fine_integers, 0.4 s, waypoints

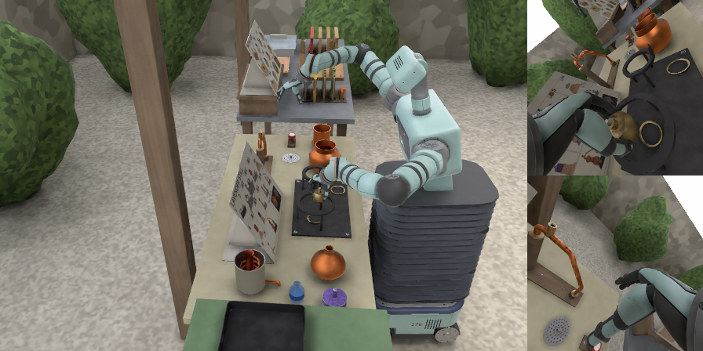R 563 -337 1012, 0 0 -100, 97 -26 0, 81, tips 13 -10 103, 18 89 104, 3 90 105. L 465 138 853, 1 0 -100, -59 81 -1, 43, tips 13 -12 104, 18 -67 105, 3 -67 105. Base. Camera 639 1553 1922, 2 -82 -57, -100 -1 -2
56321,-33717,101197,24946,19076,-64,8060,1268,-1042,10328,1783,8905,10426,339,8968,10526,46506,13757,85279,-9685,29813,-83,4257,1297,-1175,10437,1826,-6728,10511,304,-6655,10487,0,0,0

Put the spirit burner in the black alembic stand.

56325,-33672,101179,24945,19079,-66,8060,1258,-1031,10331,1784,8896,10429,337,8961,10529,47536,11633,78712,-9713,29776,-146,2781,1394,-2976,10123,1775,-5513,10324,327,-5930,10323,2,-1,-1
